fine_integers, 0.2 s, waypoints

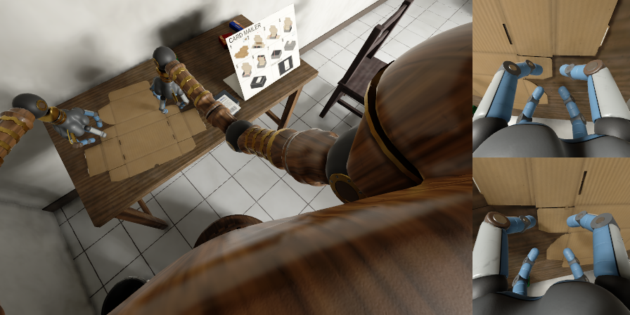R 838 -55 841, 21 15 -97, 68 68 25, 90, tips 0 -55 179, 55 0 179, 0 55 179, -55 0 179. L 836 319 836, 20 -16 -97, -65 71 -25, 54, tips 0 37 179, 37 0 179, 0 -37 179, -37 0 179. Base. Camera 92 -26 1632, 36 -20 -91, -47 -88 0
83814,-5464,84057,11514,27586,3278,8975,0,-5467,17905,5465,1,17899,3,5468,17900,-5465,3,17899,83645,31909,83622,-10907,27888,-3360,5445,0,3707,17856,3697,0,17903,-2,-3698,17903,-3668,3,17899,0,0,0

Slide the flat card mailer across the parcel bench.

83658,-5459,83159,11488,27559,3304,9008,0,-5467,17910,5426,1,17914,3,5425,17914,-5425,3,17914,83492,31919,82684,-10896,27866,-3331,5470,0,3694,17853,3732,0,17915,-1,-3731,17915,-3701,3,17911,-3,-8,0
